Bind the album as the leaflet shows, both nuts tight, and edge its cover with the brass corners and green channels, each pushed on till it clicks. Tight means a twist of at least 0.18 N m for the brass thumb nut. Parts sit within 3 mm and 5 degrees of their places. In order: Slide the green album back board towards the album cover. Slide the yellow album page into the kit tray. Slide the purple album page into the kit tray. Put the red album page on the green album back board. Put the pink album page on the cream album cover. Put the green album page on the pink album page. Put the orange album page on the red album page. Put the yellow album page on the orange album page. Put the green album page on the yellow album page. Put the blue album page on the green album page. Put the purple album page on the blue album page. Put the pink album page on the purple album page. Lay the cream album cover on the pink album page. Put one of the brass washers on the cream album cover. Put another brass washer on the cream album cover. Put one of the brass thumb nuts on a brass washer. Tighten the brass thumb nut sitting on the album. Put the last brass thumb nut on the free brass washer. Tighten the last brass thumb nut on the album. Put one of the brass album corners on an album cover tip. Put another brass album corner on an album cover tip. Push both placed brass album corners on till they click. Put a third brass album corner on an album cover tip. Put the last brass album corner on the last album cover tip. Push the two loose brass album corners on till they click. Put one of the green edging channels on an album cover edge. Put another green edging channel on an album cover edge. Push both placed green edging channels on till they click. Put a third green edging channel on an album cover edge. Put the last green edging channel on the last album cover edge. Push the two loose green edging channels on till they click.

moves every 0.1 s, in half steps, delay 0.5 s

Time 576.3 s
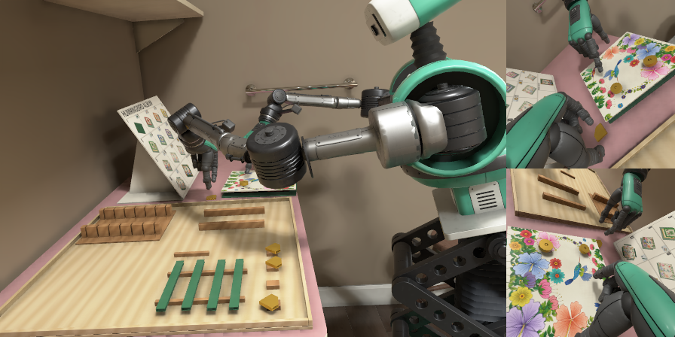C515 R500581571500600500426500433071t515488623i516606624m506543575r490540567l478539560e599543599 L468580529501600504481504402021t515479624i515428626m507457574r490460566l478461560e508542436

L499530502
L501522498
L500514500e499502496
L500506500e499496496
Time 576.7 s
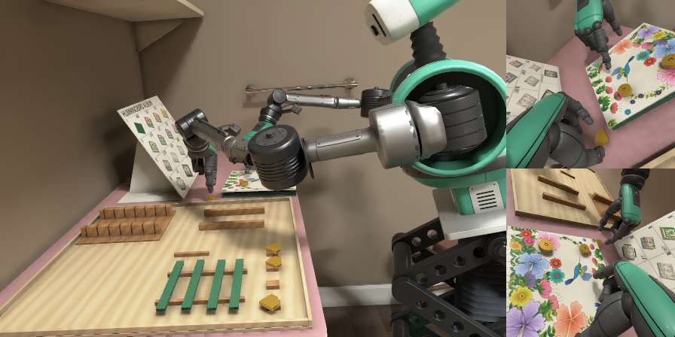C515 R501581571500600500426500433071t515488623i516606624m506543575r490540567l478539560e599543599 L467585534501600504495504400023t515479624i515427626m506457574r490460566l478461560e509544438

hold
hold
hold
hold
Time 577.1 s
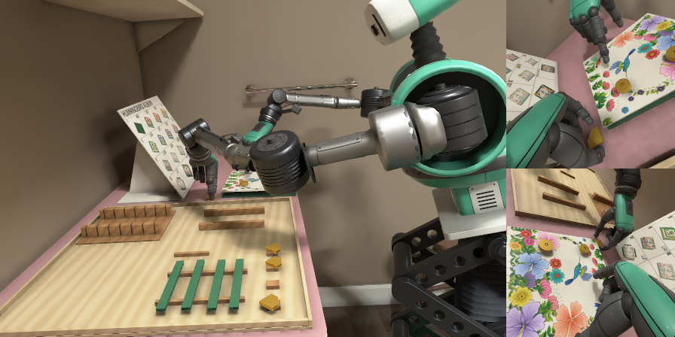C515 R500581571500600500426500433071t515488623i516606624m506543575r490540567l478539560e599543599 L468591535501600504497504400023t515479624i515427626m506457574r490460566l478461560e510546439

L500500500
hold
hold
L500502500
Lt500501500
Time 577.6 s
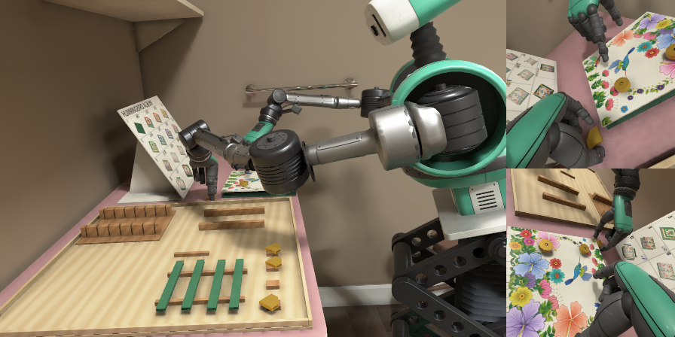C515 R501581571500600500426500433071t515488623i516606624m506543575r490540567l478539560e599543599 L467591535501600504497504400023t515480624i515427626m506457574r490460566l478461560e510546439

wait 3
L500502500501500503500
hold
L500502500
Lt499500501
hold
Lt499498500i500504500
L500502500t499494500i500506500
Lt500493500i500506500
